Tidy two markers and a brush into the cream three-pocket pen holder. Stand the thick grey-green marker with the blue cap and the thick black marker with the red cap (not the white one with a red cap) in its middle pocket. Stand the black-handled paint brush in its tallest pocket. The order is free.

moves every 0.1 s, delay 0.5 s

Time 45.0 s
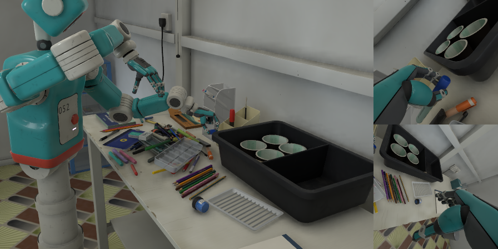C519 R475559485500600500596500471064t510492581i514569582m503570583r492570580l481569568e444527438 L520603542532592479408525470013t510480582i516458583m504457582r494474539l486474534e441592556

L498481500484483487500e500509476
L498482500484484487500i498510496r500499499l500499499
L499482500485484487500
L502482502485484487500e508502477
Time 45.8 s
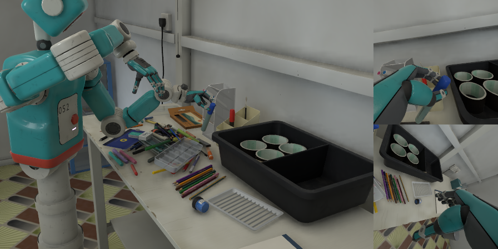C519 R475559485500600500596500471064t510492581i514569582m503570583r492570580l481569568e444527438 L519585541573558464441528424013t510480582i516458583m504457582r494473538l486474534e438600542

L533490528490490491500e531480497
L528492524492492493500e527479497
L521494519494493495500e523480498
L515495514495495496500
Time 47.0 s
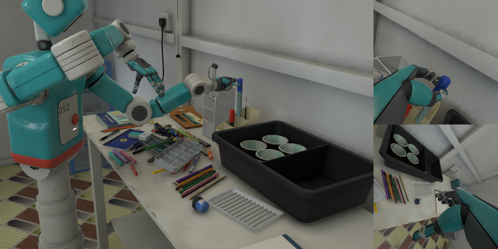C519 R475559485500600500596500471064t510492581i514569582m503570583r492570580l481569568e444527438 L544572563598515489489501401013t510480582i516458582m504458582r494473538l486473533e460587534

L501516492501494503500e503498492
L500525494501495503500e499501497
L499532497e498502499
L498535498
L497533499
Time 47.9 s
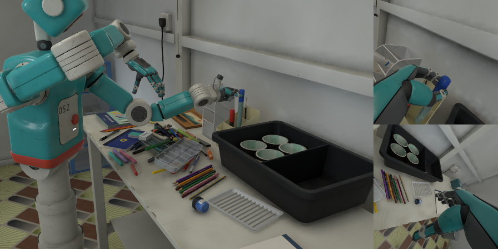C519 R475559485500600500596500471064t510492581i514569582m503570583r492570580l481569568e444527439 L546583560598520498498501400013t510480582i516458582m504458582r494473538l486473533e460587531

L497507499
L497502499
hold
hold
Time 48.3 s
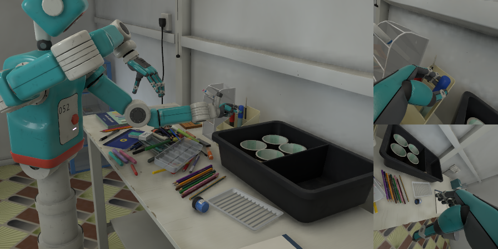C519 R475559485500600500596500471064t510492581i514569582m503570583r492570580l481569568e444527438 L546597560598520498498501400013t510480582i516458582m504458582r494473538l486473533e459588532

hold
hold
hold
L496497499
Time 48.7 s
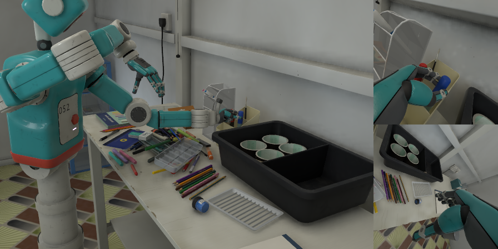C519 R475559485500600500596500471064t510492581i514569582m503570583r492570580l481569568e444527438 L546600560598520499499501400013t510480582i516458582m504458582r494473538l486473533e460587532

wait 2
L497498499
hold
Lt501491497i499505498m500505498
Lt501500500i500501500m500501500
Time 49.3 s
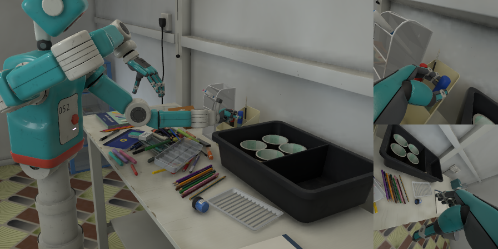C519 R475559485500600500596500471064t510492581i514569582m503570583r492570580l481569568e444527438 L546600560598521499499501400013t510480582i516458582m504458582r494473538l486473533e460588532

Lt500502500i500498500m500498500
Lt500504500i500496500m500495500
Li500496500
hold
Lt500502500r500500501l500500501
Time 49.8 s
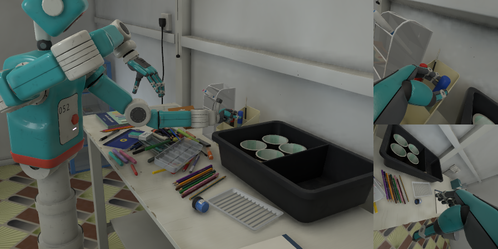C519 R475559485500600500596500471064t510492581i514569582m503570583r492570580l481569568e444527438 L546600560598521499499501400013t510481582i516458582m504458582r494473538l486473533e460588532

Li500499500r500501504l500501503
hold
Ll500501504
Lr499500503
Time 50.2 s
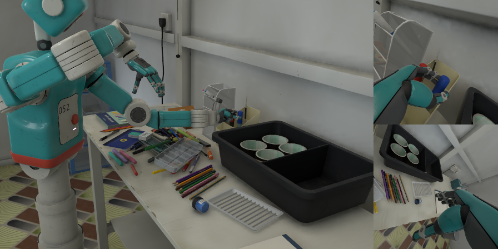C519 R475559485500600500596500471064t510492581i514569582m503570583r492570580l481569568e444527438 L546600560598521499499501400021t510484582i516454582m504453582r494473538l486473533e460588532

Ll500500503
hold
L495494499t500505500i500495500m501495500
L492487499
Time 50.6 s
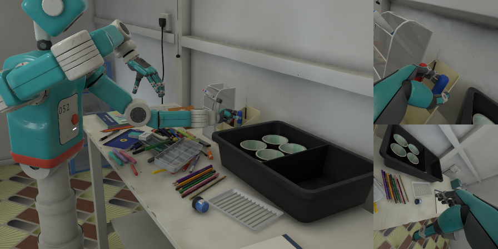C519 R475559485500600500596500471064t510492581i514569582m503570583r492570580l481569568e444527438 L546600560598521499499501400023t510486582i516453583m504453582r494474541l486474536e460588532

L489482500
L487479500m500498500
L485474501e491508503
L483468500e491507511
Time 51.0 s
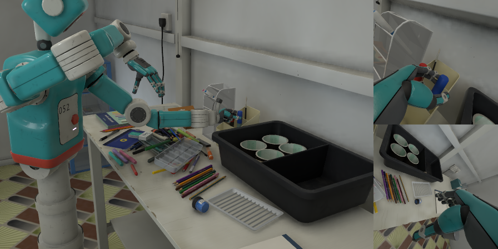C519 R475559485500600500596500471064t510492581i514569582m503570583r492570580l481569568e444527438 L546600560598521499499501400024t510486582i516452583m504453582r493474543l486474539e460588532

L482464499e493505510
L482464499
L483467499
L485471499
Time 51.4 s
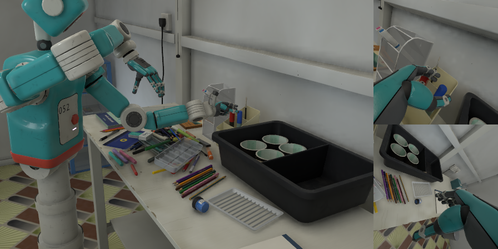C519 R475559485500600500596500471064t510492581i514569582m503570583r492570580l481569568e444527438 L542593560598520499499501400033t509491582i516448583m504448582r493474544l486474539e456591530

L489478500
L492484500
L494490500
L496495499
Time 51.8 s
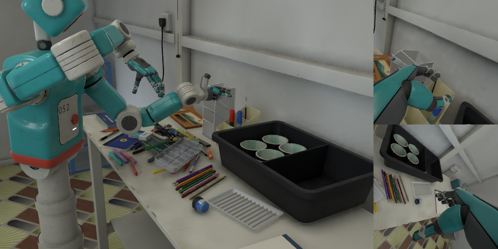C519 R475559485500600500596500471064t510492581i514569582m503570583r492570580l481569568e444527438 L535578560598521499499501400033t509491582i516448583m504447582r493474544l486474539e452594533

hold
hold
hold
hold
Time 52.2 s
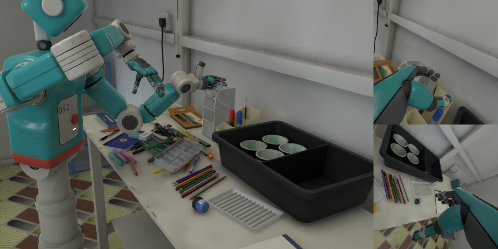C519 R475559485500600500596500471064t510492581i514569582m503570583r492570580l481569568e444527438 L531570560598521499499501400033t509491582i516448583m504447582r493474544l486474539e453594534

L499499500
L499500500
L499500500
hold
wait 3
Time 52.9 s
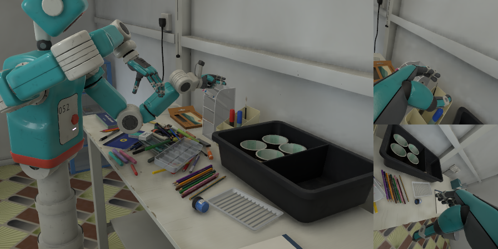C519 R475559485500600500596500471064t510492581i514569582m503570583r492570580l481569568e444527438 L531570560598521499499501400033t509491582i516448583m504447582r493474544l486474539e453594534

hold
hold
hold
hold
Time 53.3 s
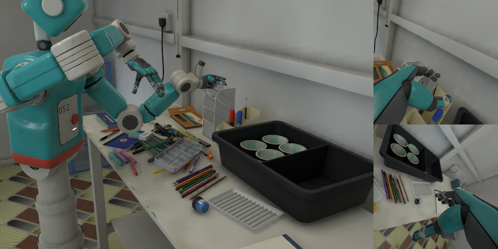C519 R475559485500600500596500471064t510492581i514569582m503570583r492570580l481569568e444527438 L531570560598521499499501400033t509491582i516448583m504447582r493474544l486474539e453594534

hold
hold
hold
hold
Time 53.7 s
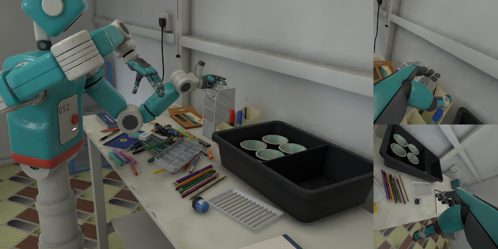C519 R475559485500600500596500471064t510492581i514569582m503570583r492570580l481569568e444527438 L531570560598521499499501400033t509491582i516448583m504447582r493474544l486474539e453594534

done
